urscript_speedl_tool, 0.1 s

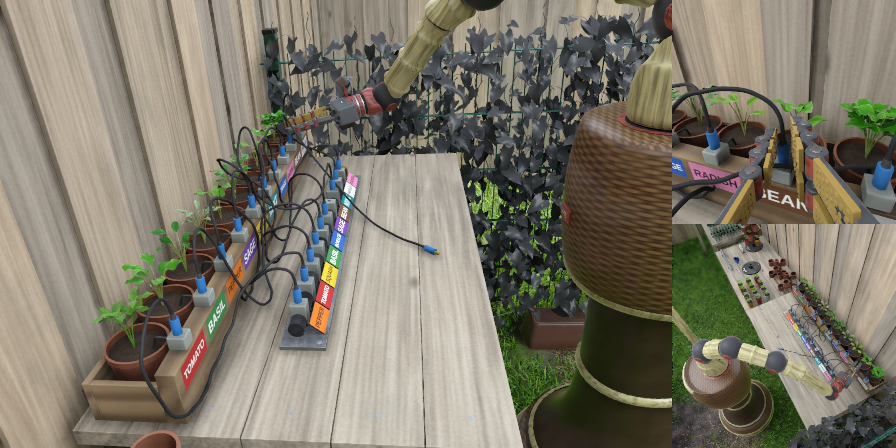R -151 427 1440, -96 19 -21, -22 -2 98, 16. Base. Camera 579, -3 45 89, 100 7 0

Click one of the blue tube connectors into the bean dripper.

speedl(in_tool([0.000, 0.000, 0.000, 0.00, 0.00, 0.00]), a=5)
rq_move(255)
set_base([0.000, 0.000, 0.00])
